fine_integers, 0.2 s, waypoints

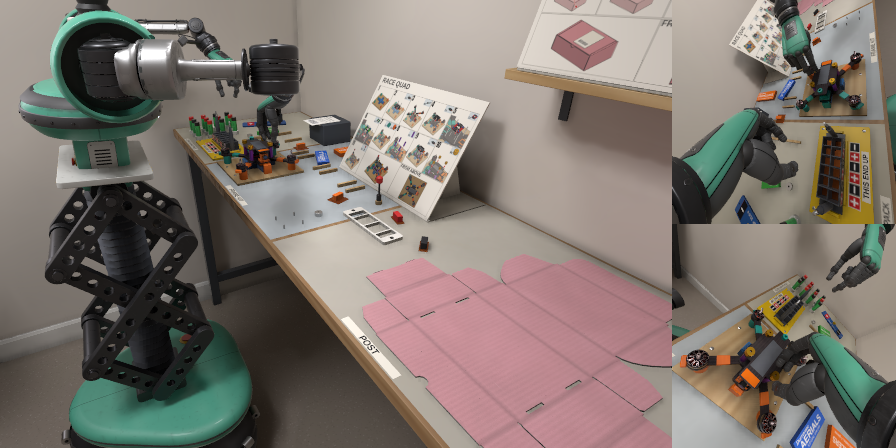R 422 75 104, 1 0 -100, -21 98 0, 22, tips 15 29 125, 24 65 125, 6 65 125, -10 40 66, -21 39 59. L 384 354 185, 0 0 -100, -64 77 -1, 21, tips 15 -22 125, 15 -72 125, 6 -44 75, -10 -40 66, -21 -39 60. Base. Camera 2 -1163 494, 40 79 -47, 89 -46 -1
42213,7545,10379,-3232,31155,44,2179,1477,2859,12458,2384,6529,12496,611,6548,12515,-1001,4016,6578,-2142,3903,5925,38404,35360,18507,-10587,29539,-64,2125,1543,-2164,12474,1487,-7214,12533,626,-4365,7456,-1001,-4005,6598,-2111,-3887,5969,0,0,0

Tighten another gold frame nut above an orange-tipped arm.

42129,7555,9345,-3229,31156,42,1860,1477,2959,12458,2367,6518,12541,611,6364,12517,-1007,4019,6589,-2055,3914,5886,38378,35358,18509,-10585,29539,-64,2074,1554,-2164,12476,1509,-7189,12529,542,-4381,7523,-1008,-4012,6650,-2084,-3886,5967,8,9,2
